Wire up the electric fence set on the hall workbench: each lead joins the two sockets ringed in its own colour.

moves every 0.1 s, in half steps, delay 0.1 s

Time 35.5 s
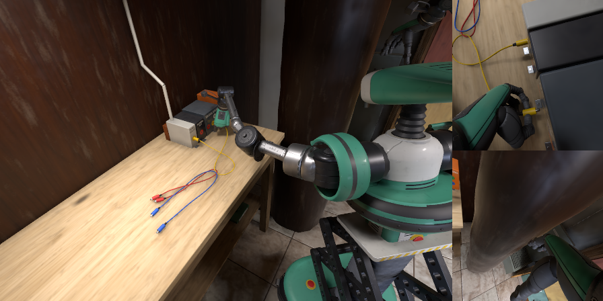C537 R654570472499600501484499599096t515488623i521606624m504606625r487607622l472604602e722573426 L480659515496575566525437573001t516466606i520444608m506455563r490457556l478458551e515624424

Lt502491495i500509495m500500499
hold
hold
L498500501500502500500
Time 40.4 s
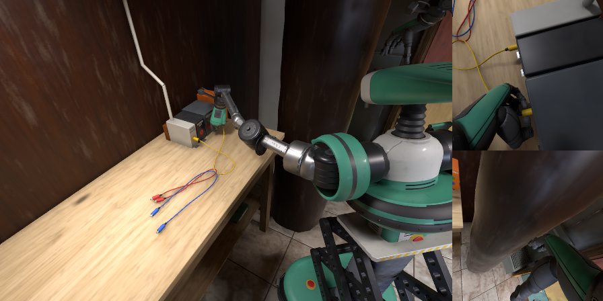C537 R654570472499600500484500599096t515488623i521606624m504606625r487607622l472604602e722573426 L476657516495575566527438573009t513470606i518436608m506455564r490457557l478459552e518620427

L548448458487490521500t503501500i500499500m500501507r500503505
L537464472490492516500i500501500m500500505r500502505e495514494
Lm500500504r500501504l500500502e512522508
L503500500r500500502e521528516
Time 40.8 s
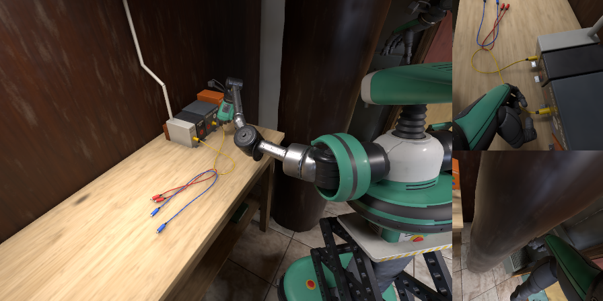C537 R654570472499600500484499599096t515488623i521606624m504606625r487607622l472604602e722573426 L483649509482578560530446579012t517472607i517434608m506457573r490460563l479461557e514625423

Lr500500502l500500502e524528517
Lr500500502e526528515
L503500500500500500500l501500502e527524517
Le530522517
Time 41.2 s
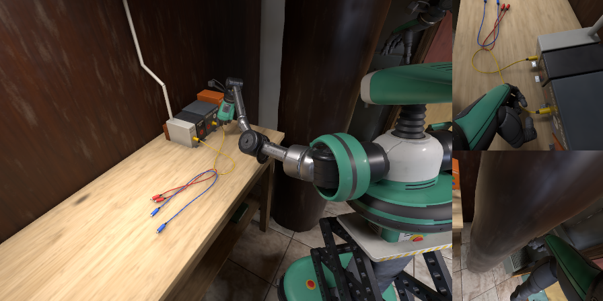C537 R654570472499600501484499599096t515488623i521606624m504606625r487607622l472604602e722573426 L483649509483578560530446579012t517472607i517434608m506457574r490460566l478461559e520631427

Le531520519
Le531518519
L500498500e534516519
Le534512519
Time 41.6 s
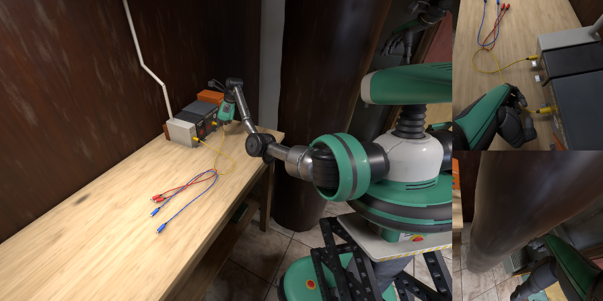C537 R654570472499600500484499599096t515488623i521606624m504606625r487607622l472604602e722573426 L483649509483579560529446579012t517472607i517434608m506457574r490460566l479461560e526635430

L501498502e535510518
Le538508518
L516488497499500506500t500502500i500498500e560510526
L538472487496498511500e593512535
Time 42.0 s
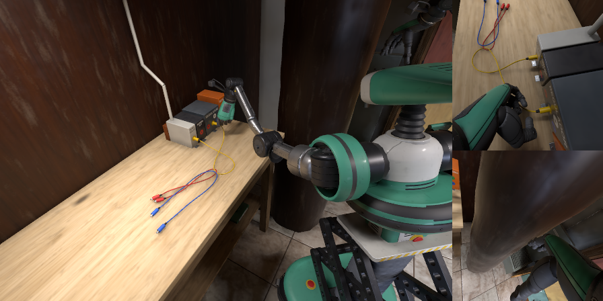C537 R654570472499600500484499599096t515488623i521606624m504606625r487607622l472604602e722573426 L484648509482578560530447579012t517472606i517433608m506457574r490460566l479461560e536637435

L556464477493496514500e609508535
L559466474493494511500e601502525
L555468478495496507500e584494517
L540476485497498505500e557494510
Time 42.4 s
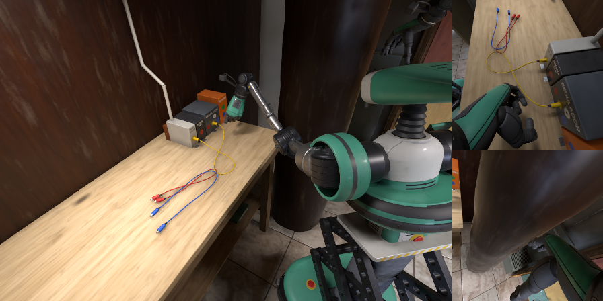C537 R654570472499600500484499599096t515488623i521606624m504606625r487607622l472604602e722573426 L496642503476580556531452582014t517474606i517432608m506457574r490460566l479461560e557638441

L518486493e527496504
hold
L500498500500498500500
hold
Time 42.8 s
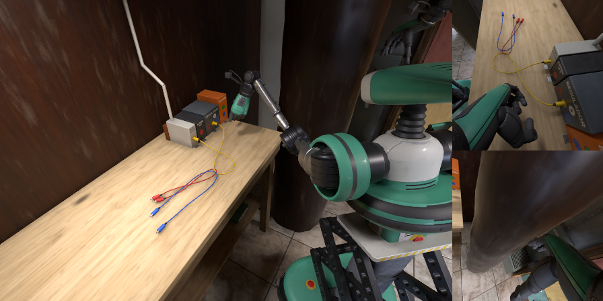C537 R654570472499600500484499599096t515488623i521606624m504606625r487607622l472604602e722573426 L498640503474580555531453583014t517474606i517432608m506457574r490460566l479461560e560637441

hold
hold
hold
L500496500
hold
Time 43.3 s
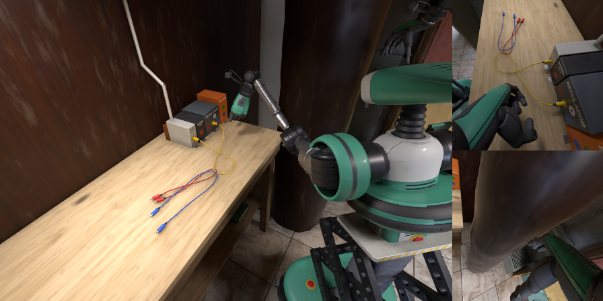C537 R654570472499600500484499599096t515488623i521606624m504606625r487607622l472604602e722573426 L498640503474580555531453583014t517474606i517432608m506457574r490460566l479461560e560637441

hold
hold
B499501501
B497505502
B495510505
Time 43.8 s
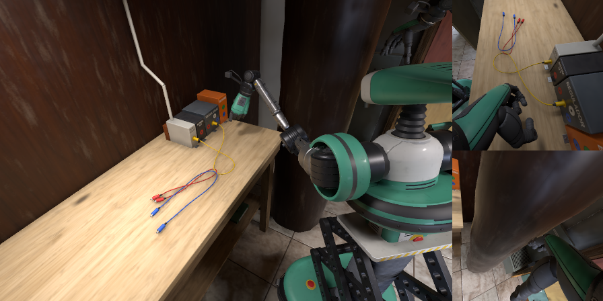C537 R654570472499600500484500599096t515488623i521606624m504606625r487607622l472604602e721573426 L498640502474580555531453583014t517474606i517432608m506457574r490460566l479461560e559637441

B492515508
B489519511
B486524514
B484529516
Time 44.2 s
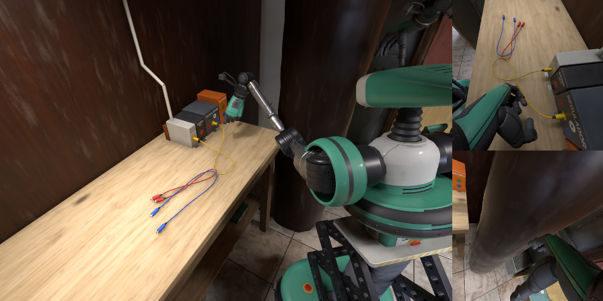C537 R644570468499600500482500598096t515488623i521606624m504606625r487607622l472604602e712573423 L487640494472580554528453584014t517474606i517432608m506457574r490460566l479461560e550637433

B481533518
B479536520
B477539523
B475542524
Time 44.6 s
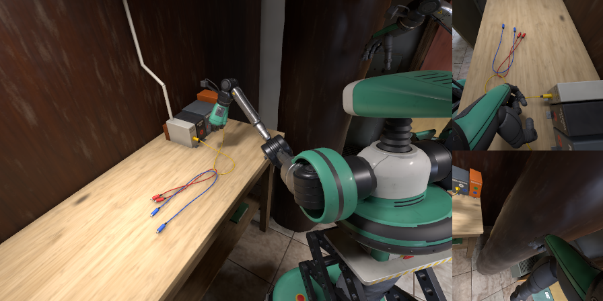C537 R624570458499600500476500597096t515488623i521606624m504606625r487607622l472604602e694573417 L467640475469580552524453585014t517474606i517432608m506457574r490460566l479461560e531637417

B473545525
B472547527
B472549528
B471550528
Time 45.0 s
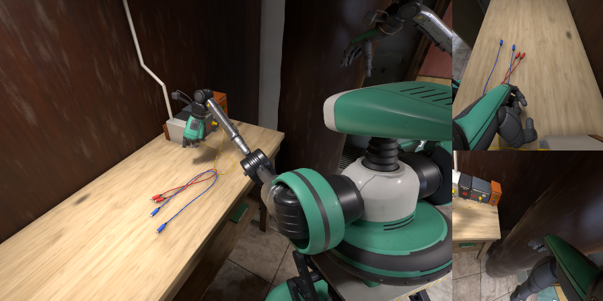C537 R599570442499600500468499595096t515488623i521606624m504606625r487607622l472604602e671573407 L440640447465580550517453587014t517474606i517432608m506457574r490460566l479461560e509637394

B471550528
B471550528
B471549528
B471548528
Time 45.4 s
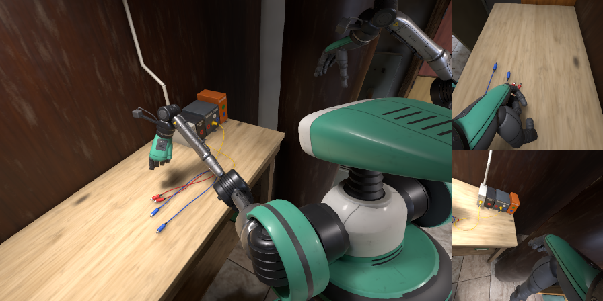C537 R573570424499600500460499592096t515488623i521606624m504606625r487607622l472604602e647573395 L414640414461580547509453588014t517474606i517432608m506457574r490460566l479461560e487637367

B472547527
B474545525
B475542524
B477539523
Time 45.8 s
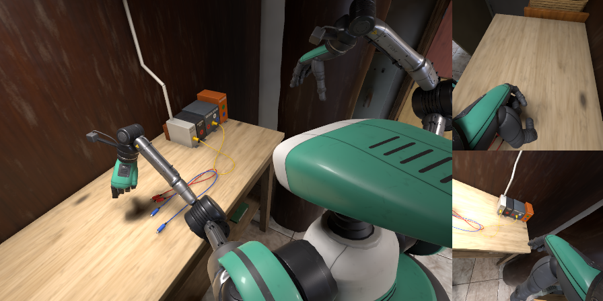C537 R550570404499600500453499588096t515488623i521606624m504606625r487607622l472604602e627573382 L392640382458580543502453588014t517474606i517432608m506457574r490460566l479461560e470637342

B479536521
B482533518
B484529516
B486524513
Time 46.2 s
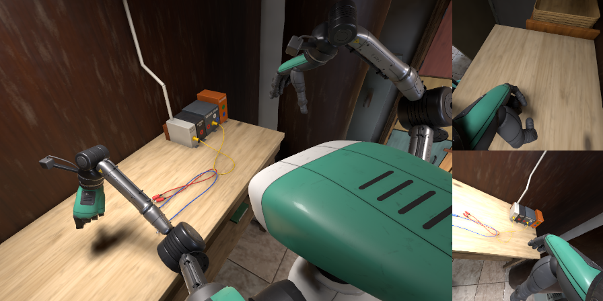C537 R533570388499600500448499585096t515488623i521606624m504606625r487607622l472604602e613573371 L378640357455580541497453588014t517474606i517432608m506457574r490460566l479461560e458637322

B489519511
B492515508
B494510506
hold
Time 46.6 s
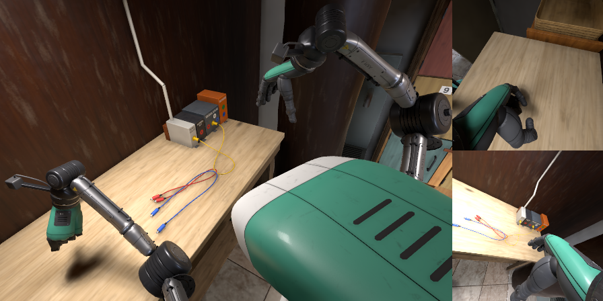C537 R526570380499600500445499584096t515488623i521606624m504606625r487607622l472604602e606573366 L371640343454580539494453588014t517474606i517432608m506457574r490460566l479461560e453637313

hold
hold
hold
hold
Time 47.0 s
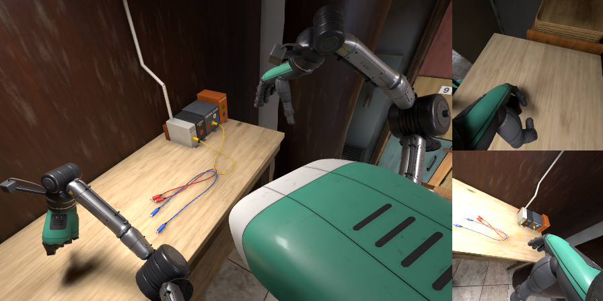C537 R526570380499600500445499583096t515488623i521606624m504606625r487607622l472604602e606573366 L371640343454580539494453588014t517474606i517432608m506457574r490460566l479461560e453637313

hold
hold
hold
hold
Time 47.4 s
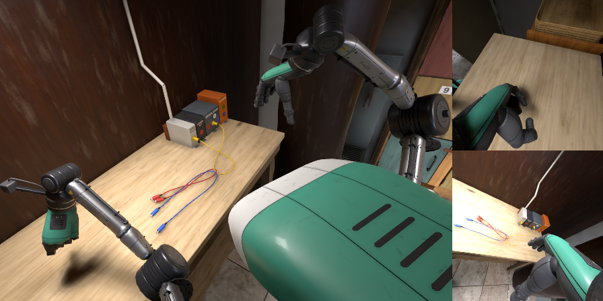C537 R525570379499600500445499583096t515488623i521606624m504606625r487607622l472604602e606573366 L371640342454580539494453588014t517474606i517432608m506457574r490460566l479461560e453637313

Rm500497500
Ri498500500m500480498r500487501l500497502
Ri496500500m500453483r500460494l502476507
Ri495500500m502445459r502440468l506444494
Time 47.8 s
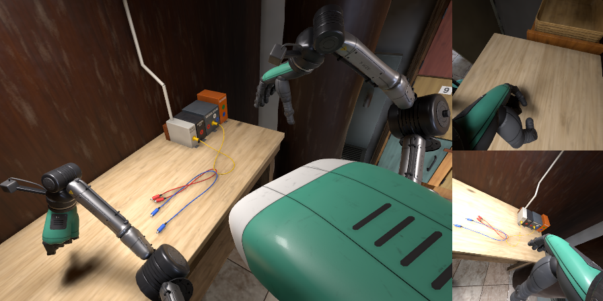C537 R525570379499600500445499583095t515488623i520606624m504592624r487598622l472602604e606573366 L371640343454580539494453588014t517474606i517432608m506457574r490460566l479461560e453637313

Rm503462455r503451451l507440465
Ri498500500m502486469r503477455l504464454
Rr501496476l501493468
Rm500500496r500500492l500501486
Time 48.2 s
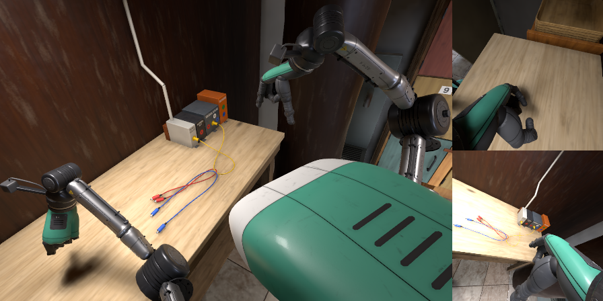C537 R525570379499600500445499583071t515488623i516605624m506544577r490540571l478537568e606573366 L371640343454580539494453588014t517474606i517432608m506457574r490460566l479461560e453637313

Rt500501500i500499500r500500497l501501495
R487512497t500506502i500493502
R471530496498498501500t500511501i500488501
R448552494498496504500t500514500i500485497
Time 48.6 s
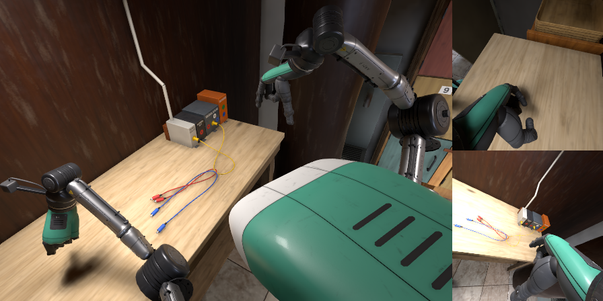C537 R524571379499600500445499583068t515490624i515603625m506544575r490540566l479539560e606573366 L371640343454580539494453588014t517474606i517432608m506457574r490460566l479461560e453637313

R428570492497494505500t500511498i500489494
R417580491494490508500t500509493i500489487
R413584489492488512500t500511486i500489486e474518522
R411584490490486513500t500510485i501490489e471518521
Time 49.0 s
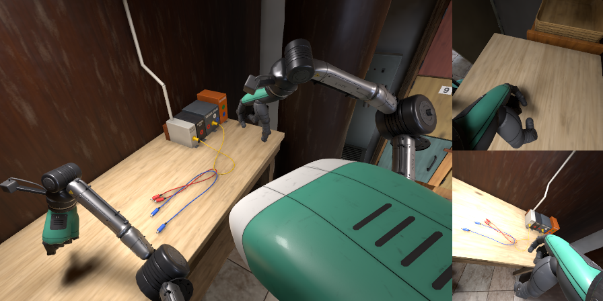C537 R507587377495600496440500580040t516508620i516582615m506544574r490540566l479539560e600577371 L371640343454580539494453588014t517474606i517432608m506457574r490460566l479461560e453637313

R411584490490484513500t501510489i502490495
R411584490489484515500t501511495i501492499
R410584489489484515500t501510498
R411584490487486513500t500503499i500497499m500500499l500500499
